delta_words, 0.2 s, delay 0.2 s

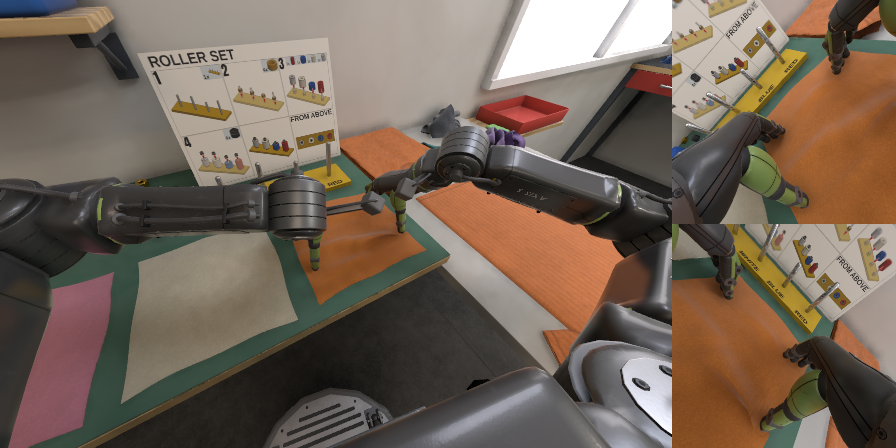R 111 375 392, 0 100 1, -64 -1 77, 91, tips 15 -6 125, 21 99 126, 4 101 126, -12 99 121, -28 98 106. L -52 376 309, 0 100 1, 21 1 -98, 91, tips 15 6 125, 21 -99 126, 4 -101 125, -12 -100 122, -28 -100 105. Base. Head -17 46. Camera 390, 0 72 70, 100 0 0

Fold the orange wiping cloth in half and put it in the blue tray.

R down 3 near 1 tipaway 0 close 50t502537500i500484503m500489500r500497500l500498501 L left 1 down 3 tipaway 1 close 40t501465500i499512502m500507500r500502500l500502501
